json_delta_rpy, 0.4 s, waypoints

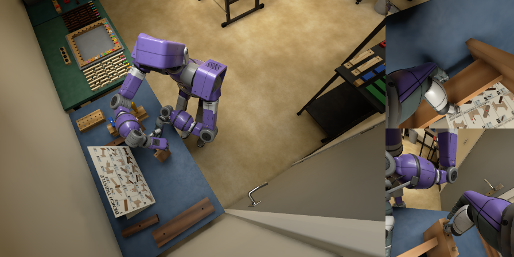R 419 86 993, 0 1 -100, -50 87 0, 6, tips 15 32 124, 16 62 125, 6 45 71, -10 40 65. L 411 -47 891, 97 -25 -1, 0 -1 100, 63, tips 15 -9 124, 21 -87 125, 4 -88 126, -13 -88 122. Base. Camera 585 457 2111, -29 -23 -93, -50 87 -6

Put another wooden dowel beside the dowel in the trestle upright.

{"right": {"position": {"x": -7.3, "y": 10.1, "z": 17.3}, "grip": 0.07, "thumb": {"thumb_x": -0.3, "thumb_y": 0.0, "thumb_z": 0.0}, "index": {"index_x": -0.5, "index_y": -0.2, "index_z": -0.5}, "middle": {"middle_x": 0.0, "middle_y": 0.0, "middle_z": 2.0}, "ring": {"ring_x": 0.0, "ring_y": -0.3, "ring_z": 0.8}}, "left": {"position": {"x": -0.1, "y": 0.0, "z": 0.7}, "rotation": {"roll": 0.0, "pitch": -0.2, "yaw": 0.0}, "grip": 0.50, "thumb": {"thumb_x": 1.9, "thumb_y": -48.0, "thumb_z": -14.9}, "index": {"index_x": -0.4, "index_y": 30.1, "index_z": -4.5}, "middle": {"middle_x": -0.2, "middle_y": 17.9, "middle_z": -2.5}, "ring": {"ring_x": 0.7, "ring_y": 8.9, "ring_z": -0.3}}, "base": {"forward": 0.0, "left": 0.1, "turn_left": 0.0}}
